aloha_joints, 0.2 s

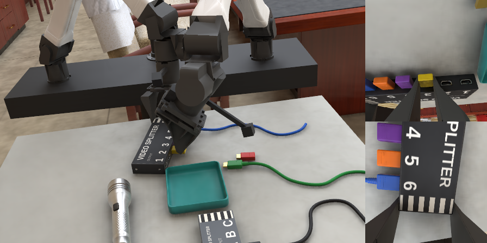R joints 60 35 99 44 100 -109, 330 25 20, 18 -4 -98, -20 -98 1, 70. L joints 23 44 82 47 53 -76, 456 59 22, -14 -60 -79, 98 -20 -2, 19. Camera 1270 110 513, -88 -5 -47, 1 99 -11
[0.395, 0.768, 1.424, 0.815, 0.919, -1.322, 0.25, 1.047, 0.605, 1.723, 0.760, 1.750, -1.898, 0.93]

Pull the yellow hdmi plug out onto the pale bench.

[0.394, 0.767, 1.416, 0.835, 0.943, -1.327, 0.12, 1.047, 0.605, 1.723, 0.757, 1.749, -1.908, 0.80]
